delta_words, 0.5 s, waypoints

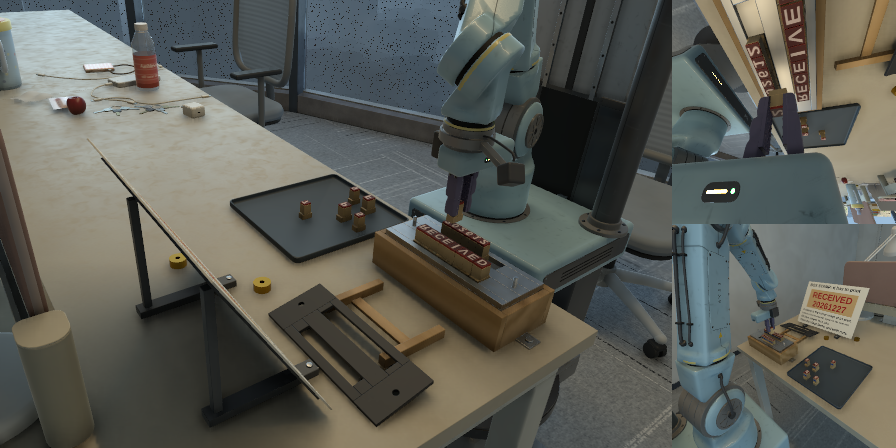R 178 333 659, 0 100 0, -81 1 -59, 13. Camera 1211, 2 49 87, 100 -5 0

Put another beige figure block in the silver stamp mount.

R right 47 down 18 near 41 tipright 1 close 6
